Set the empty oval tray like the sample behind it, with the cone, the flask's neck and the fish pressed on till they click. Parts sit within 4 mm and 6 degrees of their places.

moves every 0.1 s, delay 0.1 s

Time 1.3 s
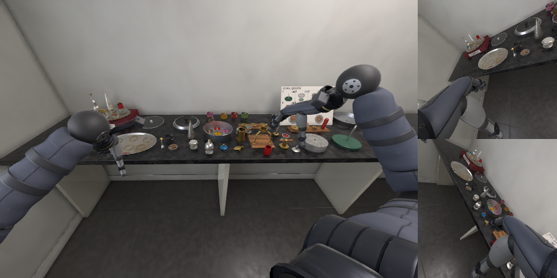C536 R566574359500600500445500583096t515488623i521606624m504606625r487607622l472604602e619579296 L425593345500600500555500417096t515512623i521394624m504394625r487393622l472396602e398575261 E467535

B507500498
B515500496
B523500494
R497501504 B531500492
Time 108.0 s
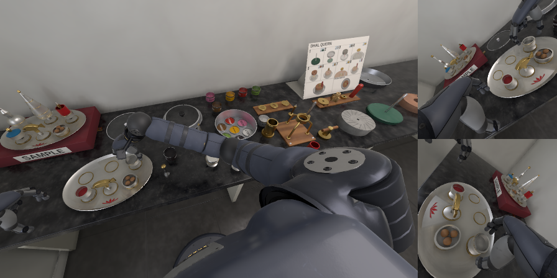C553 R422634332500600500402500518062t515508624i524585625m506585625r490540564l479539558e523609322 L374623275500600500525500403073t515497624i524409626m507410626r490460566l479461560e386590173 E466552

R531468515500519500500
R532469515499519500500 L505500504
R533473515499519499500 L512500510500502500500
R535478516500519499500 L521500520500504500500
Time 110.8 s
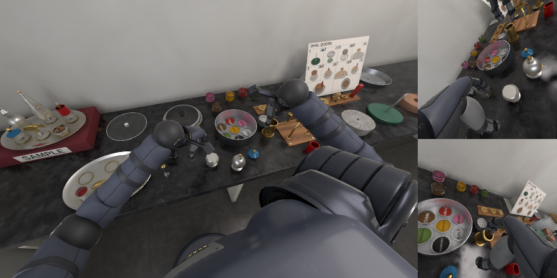C553 R563611363499600500534500594062t515508624i524586625m506585625r490540566l478539560e611596290 L493624333499600499458499409073t515497624i524409626m507410626r490460566l479461560e426603261 E466552

R555501490500507499500 L522515501501503499500e501485512
R554504489499507499500 L509512500501502499500e497491506
R552510488500507499500 L502506500e496492504
R550517489500507499500 L501503500e496493503
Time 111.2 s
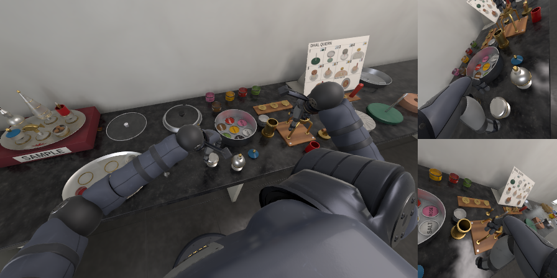C553 R587612359499600500544500590062t515508624i524586625m506585625r490540566l478539560e611601274 L504630334500600500453500412073t515497624i524409626m507410626r490460566l479461560e427596268 E466552

R549523488500506499500 Le497493503
R544528489500505500500e486514473
R539531489500505500500
R530528491500504499500
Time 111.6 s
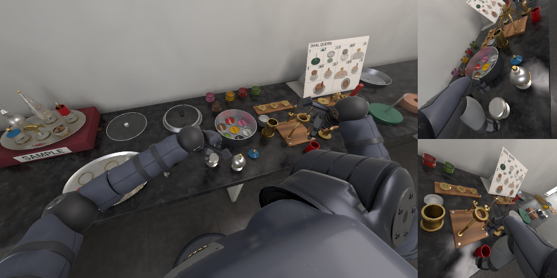C553 R608621354499600500551501586062t515508624i524586625m506585625r490540566l478539560e608605260 L505631335500600500453500412073t515497624i524409626m507410626r490460566l479461560e426593269 E466552

R519520494500503499500
R510512497
R505507498
R502503499
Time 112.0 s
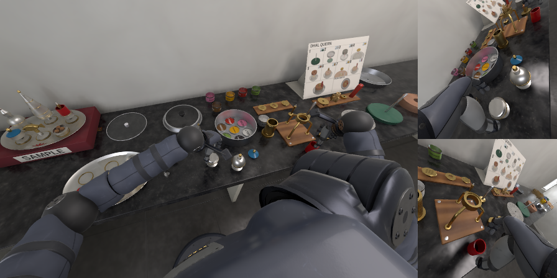C553 R618631352500600500555500583062t515508624i524586625m506585625r490540566l478539560e605608255 L505631335500600500453500412073t515497624i524409626m507410626r490460566l479461560e426593269 E466552

hold
hold
L499506499e496494502
L498513499e494491503
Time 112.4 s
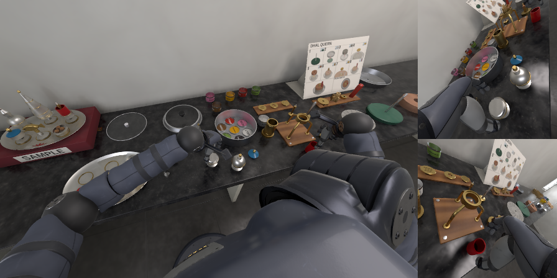C553 R619631351500600500555500583062t515508624i524586625m506585625r490540566l478539560e605608254 L505631335500600500453500412073t515497624i524409626m507410626r490460566l479461560e426593269 E466552

L498517500e496497500
L499519500
L499516499
L500511499
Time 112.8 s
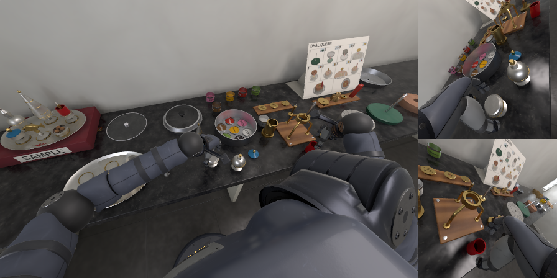C553 R619631351500600500555500583062t515508624i524586625m506585625r490540566l478539560e605608254 L504639334500600500453500412073t515497624i524409626m507410626r490460566l479461560e425593268 E466552

L500506500
hold
hold
hold
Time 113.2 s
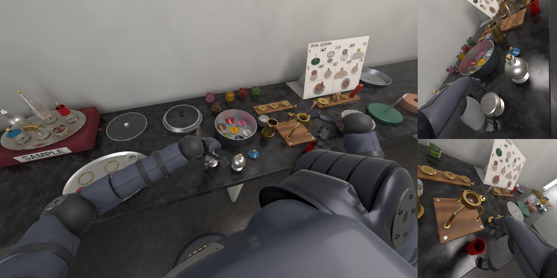C553 R619631351500600500555500583062t515508624i524586625m506585625r490540566l478539560e605608254 L504641334500600500453500412073t515497624i524409626m507410626r490460566l479461560e425594268 E466552

Lt500495500i500504500m500505500
hold
Lt500495500i500504500m500505500
Lt500495500i500504500m500505500
Lt500495500i500504500m500505500
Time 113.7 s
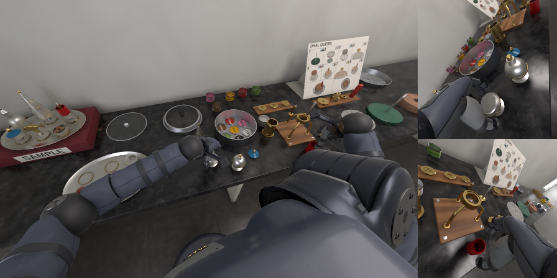C553 R619631351500600500555500583062t515508624i524586625m506585625r490540566l478539560e605608254 L504641334500600500453500412063t515492624i524414626m507415626r490460566l479461560e425594268 E466552

Lt500496500i500504500m500506500
Lt500496500i500504500m500506500
Lt500496500i500505500m500506500
Lt500501500i500505500m500501499
Li500505500
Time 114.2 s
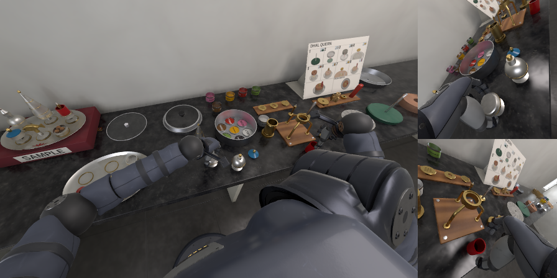C553 R619631351500600500555500583062t515508624i524586625m506585625r490540566l478539560e605608254 L504641334500600500453500412051t515488624i524420626m507422626r490460566l479461560e425594268 E466552

Lt500498500i500501500m500503499
Lt500491499i499501499m500505499r500500499l500500499
Lt501487499i499503499m500506499r500500497l500500497
Lt501487499i499505499m500506499
L499494499i500506500m500507499r500500497l501500497
